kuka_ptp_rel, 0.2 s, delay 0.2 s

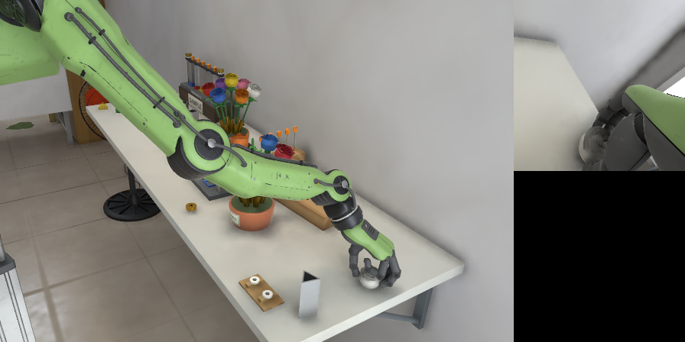R joints 20 36 43 -50 66, 458 -598 865, 0 0 -100, 26 -96 0, 43, tips 15 18 124, 24 76 125, 6 76 125, -10 41 66. Torso joints 881. Base. Camera -286 -899 1492, 69 57 -45, 65 -76 2

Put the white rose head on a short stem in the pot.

GRIP(36.1)
SET_thumb({thumb_x -0.1, thumb_y 2.2, thumb_z 0.2})
SET_index({index_x -0.9, index_y 0.8, index_z 0.2})
SET_middle({middle_x 0.0, middle_y -0.7, middle_z 0.2})
